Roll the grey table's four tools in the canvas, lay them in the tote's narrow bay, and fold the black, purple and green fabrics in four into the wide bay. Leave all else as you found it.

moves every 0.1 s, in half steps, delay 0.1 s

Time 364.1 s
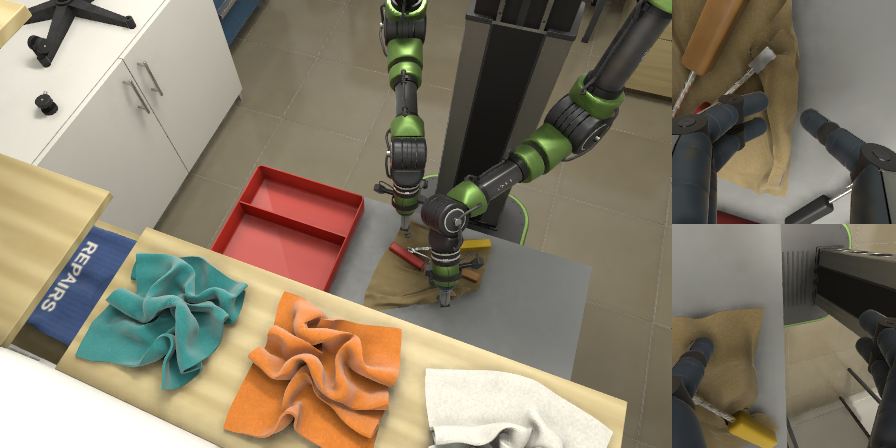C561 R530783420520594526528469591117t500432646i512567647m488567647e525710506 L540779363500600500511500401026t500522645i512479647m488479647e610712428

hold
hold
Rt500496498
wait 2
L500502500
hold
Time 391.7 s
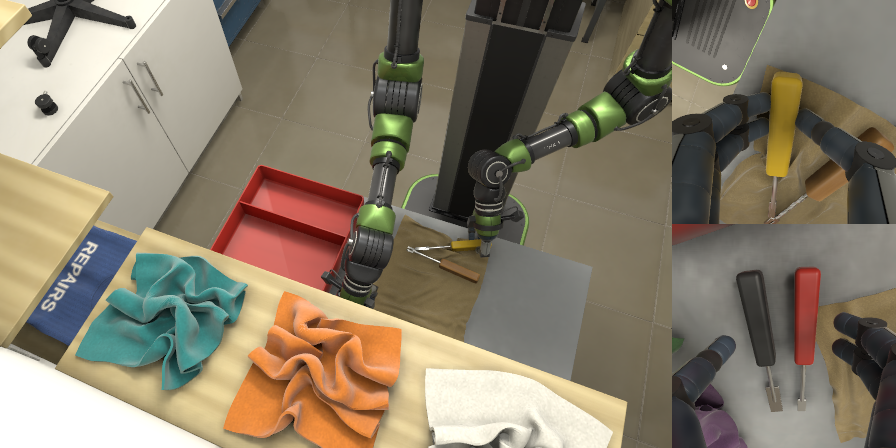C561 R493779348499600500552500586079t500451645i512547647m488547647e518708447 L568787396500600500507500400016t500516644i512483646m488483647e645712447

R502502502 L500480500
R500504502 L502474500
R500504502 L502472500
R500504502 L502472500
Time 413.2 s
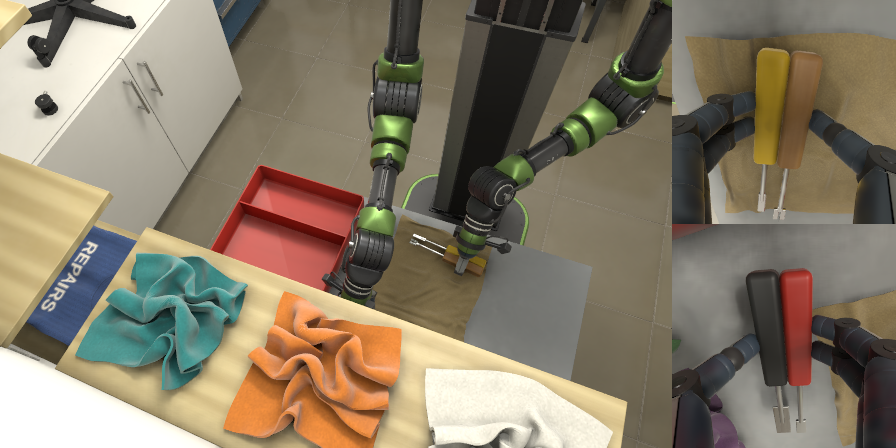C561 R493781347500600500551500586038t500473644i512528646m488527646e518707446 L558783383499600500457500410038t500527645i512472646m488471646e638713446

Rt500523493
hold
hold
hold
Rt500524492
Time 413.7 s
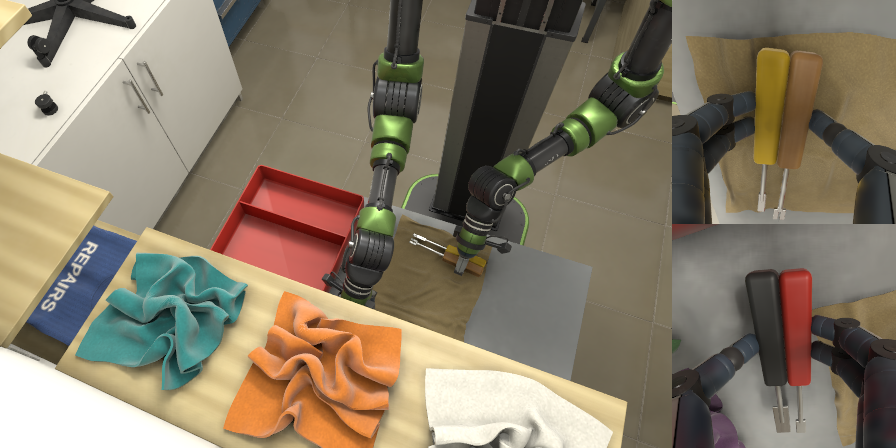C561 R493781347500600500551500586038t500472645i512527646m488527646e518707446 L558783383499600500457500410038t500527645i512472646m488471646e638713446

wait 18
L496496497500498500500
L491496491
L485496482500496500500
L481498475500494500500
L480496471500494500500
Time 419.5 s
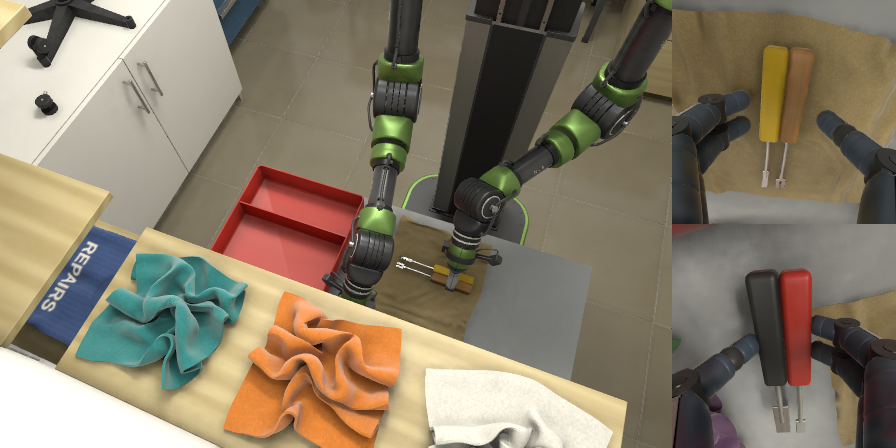C561 R493781347500600500551500586038t500472645i512527646m488527646e518707446 L551779373500600500464500407053t500535645i512465646m488465647e627714439

R512488514 L517494511504498501500t500511500i500489500m500489500
R519482521500496500500 L526490516506496501500t500519500i500481500m500481500
R524478528500496500500 L533488521508494501500t500525500i500475500m500475500
R528476530500496500500 L537486524510494501500t500520501i500476500m500479500
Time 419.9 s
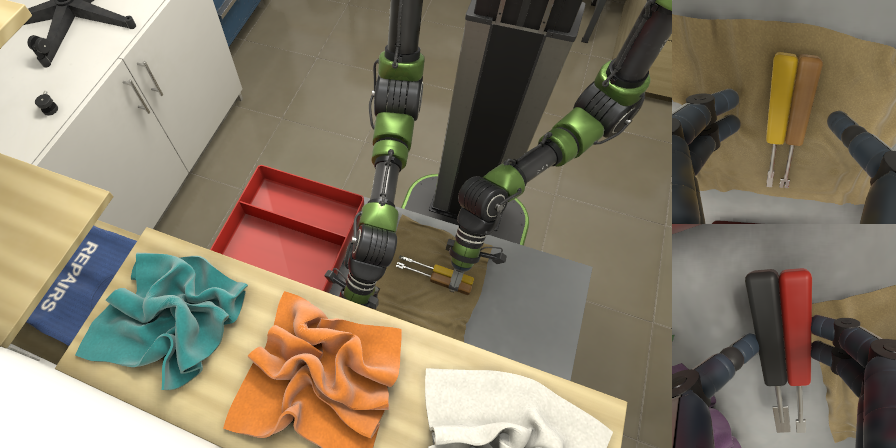C561 R495779350500600500550500587038t500472645i512527646m488527646e519708448 L554778374499600502466502406079t500548645i512453647m488453647e629714440

R530476533500496500500 L537486524510494501500t500516500m500484500
R530480533500494500500 L539486524510494501500t500508500
R532484533 L537486524510494501500
R532488533500494498500 L537486524510494501500
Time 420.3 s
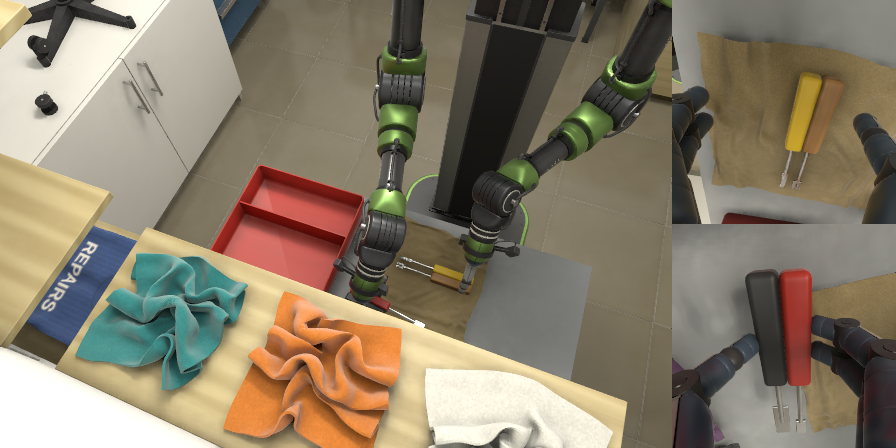C561 R500775355499600500547501588038t500472645i512527646m488527646e521710455 L560775378498600508470507405117t500568646i512433647m488433647e633713444

R531492535 L537486524510494501500
R533496535500494500500 L537486524512492502500
R533498535500494500500 L537486524512492500500
R533500535 L537486524510494499500
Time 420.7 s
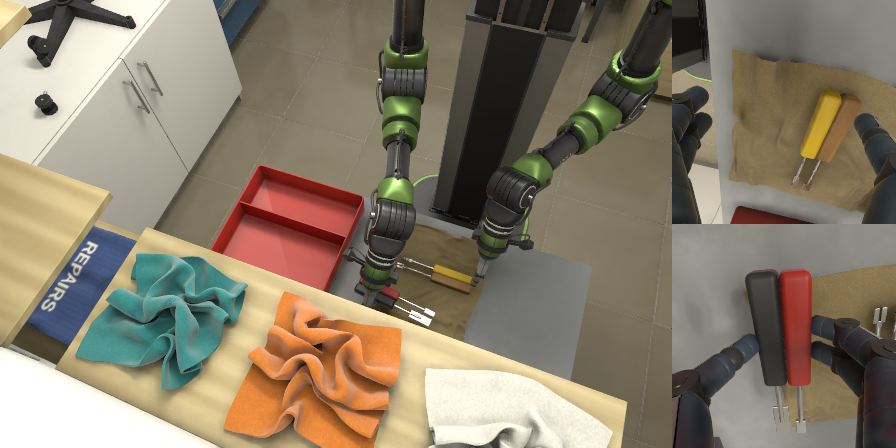C561 R506774361500600500545500589038t500472645i512527646m488527646e522712462 L567773382496599515473514405118t500568646i512433647m488433647e637713448

R533500533500496500500 L537486524510494499500
R533502535500496500500 L535486525510494501500
R531500535500494500500 L534488527512494502500
R531500535502494500500 L532490531512496502500
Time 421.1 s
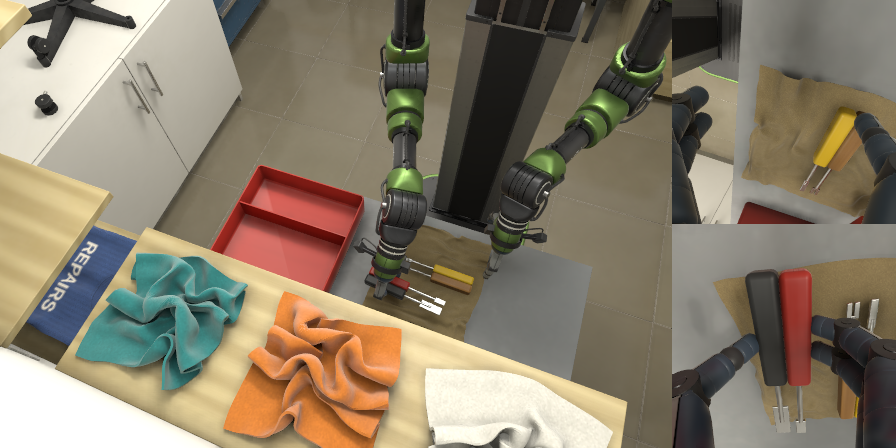C561 R512775367500600500542500591038t500472645i512527646m488527646e524713468 L573771386495598521477520405118t500568646i512433647m488433647e640712452

R532500533500494500500 L529492535512498502500
R533500535 L523494538512500502500
R533502535500496498500 L520494539512500502500
R531504537500496498500 L518496541512502500500
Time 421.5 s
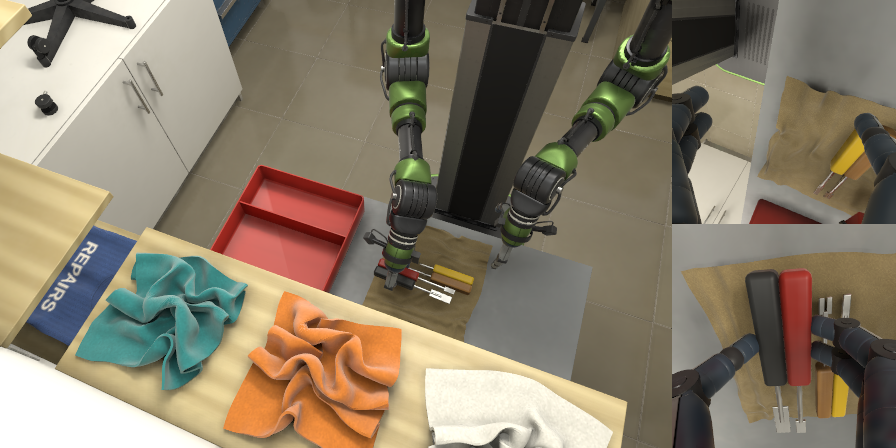C561 R518775372500600500539500592038t500472645i512527646m488527646e524714474 L578769392494596528478526406118t500568646i512433647m488433647e643711457

R529506537500496500500 L516496543512502500500
R527508538500496500500 L514498542510502501500
R525508536 L514498542510502501500
R520508531500498500500 L513498536510502501500
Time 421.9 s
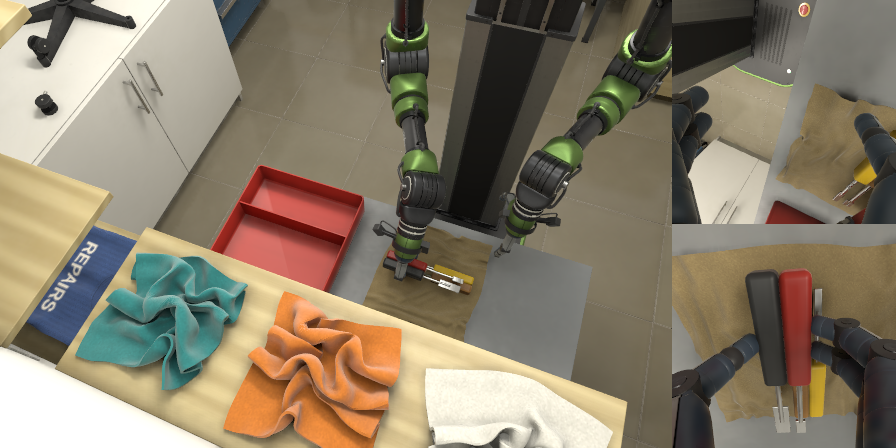C561 R523776379500600500537500593038t500472645i512527646m488527646e524714480 L581769400494594535477532408118t500568646i512433647m488433647e646709460

R517506525500498500500 L510498528
L506498515504500501500
R503500507
hold
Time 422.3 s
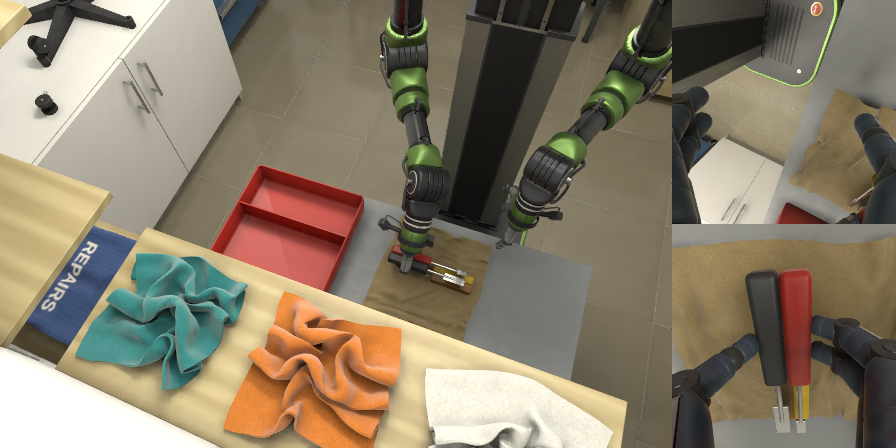C561 R526778382500600500536500593038t500472645i512527646m488527646e524714484 L583769404494592538476536410118t500568646i512433647m488433647e648708462

L500500502
hold
hold
hold
R502498502
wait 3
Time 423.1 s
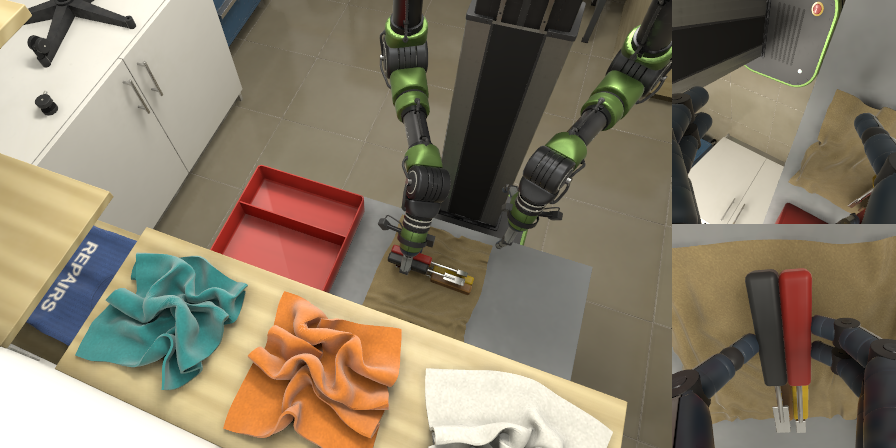C561 R526778382500600500536500593038t500472645i512527646m488527646e524714484 L583769404494592539476536410118t500568646i512433647m488433647e648708462

R500498502
Rm500480494
hold
hold
hold
hold
hold
hold
hold
hold
Ri500480494
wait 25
R500502502
R502504502
R502508502
R502512500
R500514500
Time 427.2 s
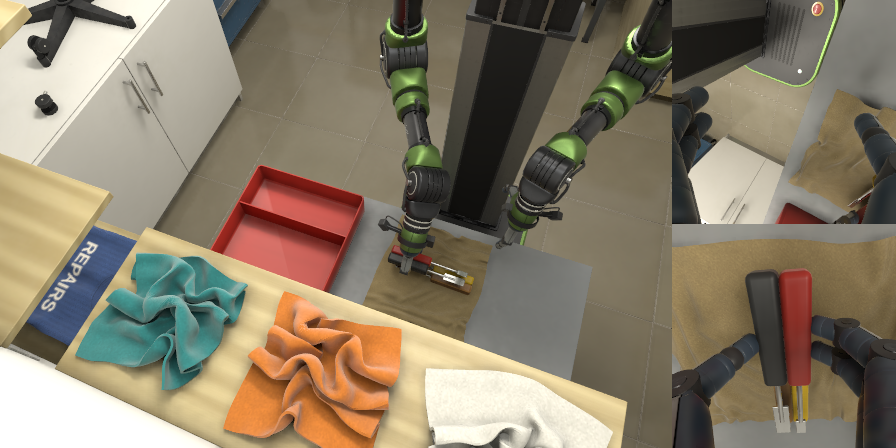C561 R526779382500600500536500593038t500472645i512527646m488527646e524714484 L583769404494592539476536410118t500568646i512433647m488433647e648708462

R500514500
R502514502
R502514502
R502512502
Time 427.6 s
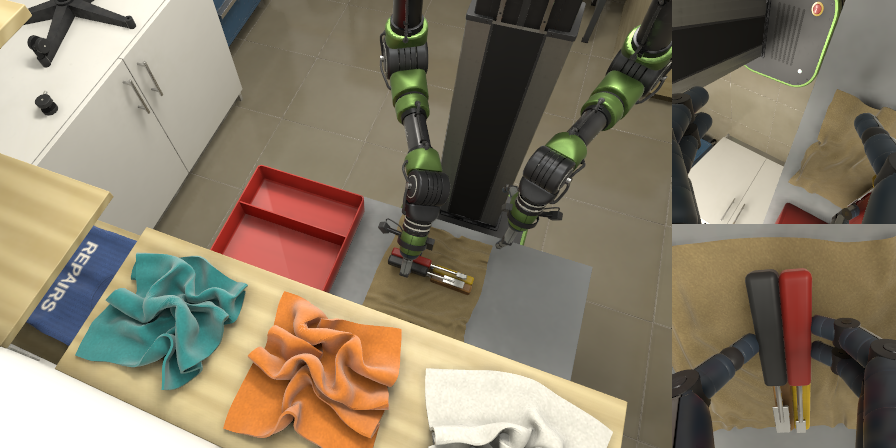C561 R526782382500600500536500593038t500472645i512527646m488527646e524714484 L583769404494592539476536410118t500568646i512433647m488433647e648708462

R500508502
hold
hold
hold
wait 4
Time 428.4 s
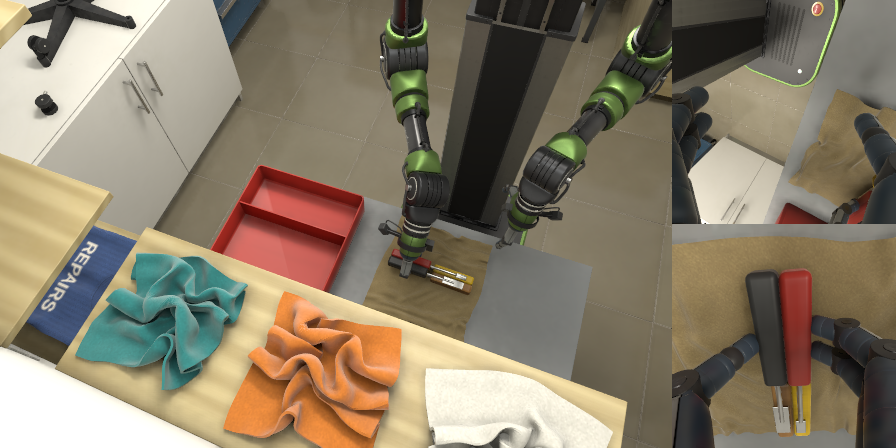C561 R526783382500600500536500593039t500471645i512528646m488528646e524714484 L583769404494592539476536410118t500568646i512433647m488433647e648708462

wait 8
Rt500517495i500485496m500486496
Rt500505499i500496499m500496499
Rt500499500i500501500m500501500
Rt500498500i500502500m500502500
Rt500497500i500503500m500503500
Rt500496500i500504500m500504500
Rt500494500i500505500m500505500
Rt500496500
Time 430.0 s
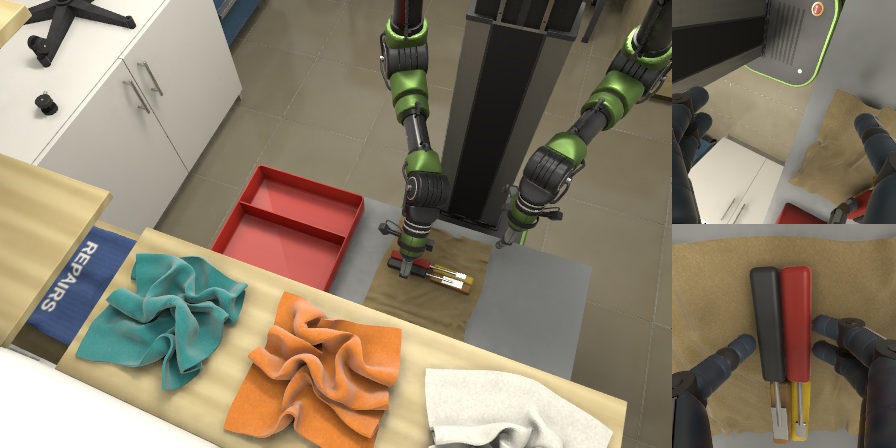C561 R526783382500600500536500593047t500468645i512532646m488531646e524714484 L583769404494592539476536410118t500568646i512433647m488433647e648708462

hold
hold
hold
hold
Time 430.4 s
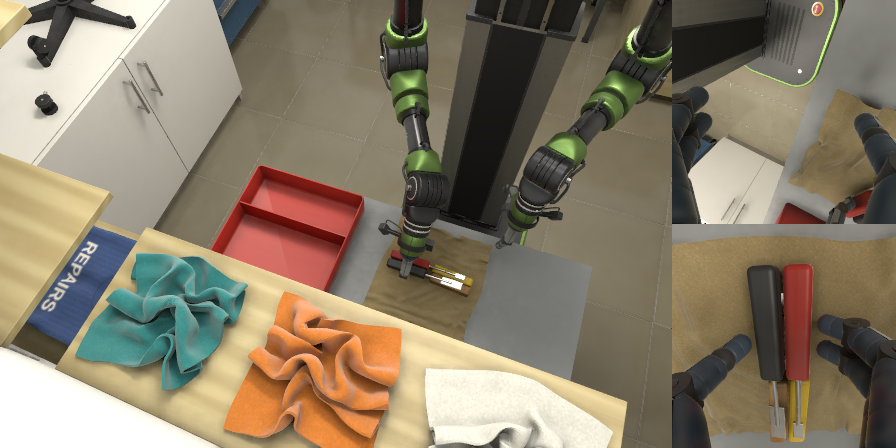C561 R526783382500600500536500593053t500464645i512535646m488534646e524714484 L583769404494592539476536410118t500568646i512433647m488433647e648708462

hold
hold
R502500500
hold
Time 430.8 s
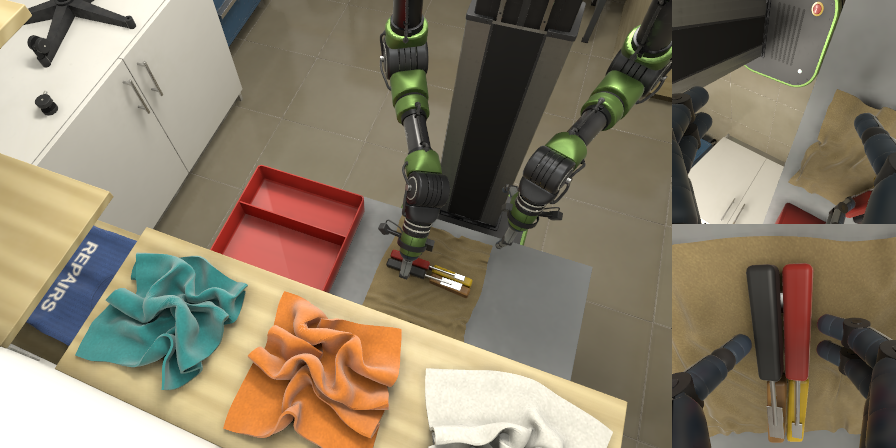C561 R526783382500600500536500593053t500464645i512535646m488534646e524714484 L583769404494592539476536410118t500568646i512433647m488433647e648708462

hold
R500500502
hold
hold
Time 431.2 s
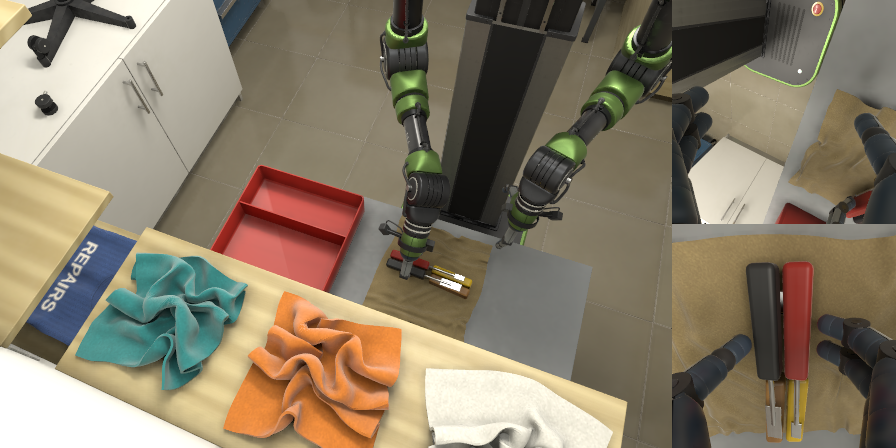C561 R526783382500600500536500593053t500464645i512535646m488534646e524714483 L583769404494592539476536410118t500568646i512433647m488433647e648708462

hold
hold
R500492502 L492498489498502500500t500495500i500504500m500504500
R500482502 L483498475494502501500t500488500i500511500m500511500
